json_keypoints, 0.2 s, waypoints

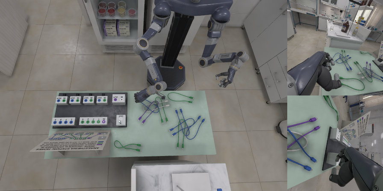R 610 -332 865, -42 -47 -77, 82 -56 -11, 11, tips 17 28 106, 18 66 107, 6 43 74, -10 40 66, -21 39 60. L 503 235 996, 20 -74 -64, -97 -26 0, 17, tips 17 -24 106, 18 -69 107, 6 -43 74, -10 -40 66, -22 -39 59. Base. Camera 1026 -303 1963, -36 1 -93, -7 100 4
{"right": {"points": [660.4, -275.5, 958.1, 597.0, -323.6, 867.0, 622.9, -341.1, 863.6], "thumb": [17.2, 28.1, 106.3], "index": [17.7, 65.7, 107.3], "middle": [6.0, 43.3, 74.1], "ring": [-9.8, 40.3, 66.1], "little": [-21.4, 39.0, 59.8]}, "left": {"points": [479.2, 323.9, 1073.0, 485.4, 230.3, 996.0, 521.0, 239.8, 996.1], "thumb": [17.0, -24.4, 106.1], "index": [17.5, -69.1, 107.3], "middle": [6.1, -43.4, 74.0], "ring": [-10.2, -40.2, 65.6], "little": [-21.8, -38.9, 59.4]}, "base": [0.0, 0.0, 0.000]}

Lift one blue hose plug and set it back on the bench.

{"right": {"points": [651.8, -272.6, 921.5, 595.7, -327.8, 829.5, 623.4, -343.4, 827.5], "thumb": [17.2, 27.9, 106.4], "index": [17.6, 65.1, 107.5], "middle": [6.0, 43.2, 74.1], "ring": [-9.5, 40.2, 66.4], "little": [-21.0, 39.0, 60.2]}, "left": {"points": [479.4, 323.8, 1072.9, 485.6, 230.2, 995.8, 521.2, 239.7, 995.9], "thumb": [17.3, -24.5, 105.9], "index": [17.5, -69.1, 107.2], "middle": [6.1, -43.5, 73.9], "ring": [-10.3, -40.3, 65.9], "little": [-21.5, -38.9, 59.3]}}
